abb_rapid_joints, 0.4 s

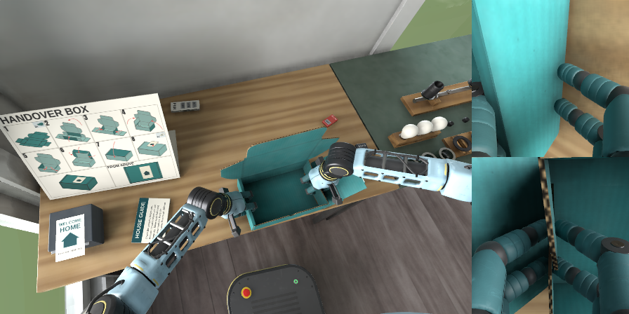R joints 51 34 -86 89 56 -71 -35, 431 -137 813, 2 0 -100, -7 100 0, 0, tips 19 -5 130, 19 10 131, -19 7 125, -19 -7 125. L joints 24 41 -59 92 68 -50 -51, 411 99 804, 8 -51 -85, -9 85 -52, 17, tips 19 14 129, 19 -19 131, -19 -21 132, -19 12 128. Torso joints 805. Base. Camera 221 182 1607, 41 -10 -91, -19 -98 2
T_ROB_R: MoveAbsJ [51.1,34.2,-86.3,88.7,56.2,-71.4,-34.7], vmax, fine, tool0;
T_ROB_R: g_MoveTo 0.0;
T_ROB_R: Set_thumb [19.3,-5.0,130.0];
T_ROB_R: Set_index [18.6,10.3,130.9];
T_ROB_R: Set_middle [-18.6,6.7,124.5];
T_ROB_R: Set_ring [-18.6,-6.7,124.8];
T_ROB_L: MoveAbsJ [24.4,41.1,-59.3,91.7,67.5,-50.1,-50.8], vmax, fine, tool0;
T_ROB_L: g_MoveTo 16.5;
T_ROB_L: Set_thumb [18.7,13.5,129.2];
T_ROB_L: Set_index [18.6,-19.2,131.1];
T_ROB_L: Set_middle [-18.6,-20.6,132.2];
T_ROB_L: Set_ring [-18.6,11.5,127.8];
Set_torso [805.5];
Set_base [0.0,0.0,0.0];

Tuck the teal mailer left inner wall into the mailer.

T_ROB_R: MoveAbsJ [50.9,33.6,-86.4,87.5,56.6,-71.3,-35.3], vmax, fine, tool0;
T_ROB_R: Set_thumb [19.6,-1.3,128.4];
T_ROB_R: Set_index [18.6,5.4,129.1];
T_ROB_R: Set_middle [-18.6,-6.4,117.8];
T_ROB_R: Set_ring [-18.6,6.3,118.0];
T_ROB_L: MoveAbsJ [24.3,40.0,-59.7,89.4,67.9,-49.8,-52.1], vmax, fine, tool0;
T_ROB_L: g_MoveTo 1.2;
T_ROB_L: Set_thumb [18.7,12.5,129.2];
T_ROB_L: Set_index [18.6,-13.0,130.9];
T_ROB_L: Set_middle [-18.6,-12.5,131.0];
T_ROB_L: Set_ring [-18.6,11.6,128.8];
Set_torso [804.4];
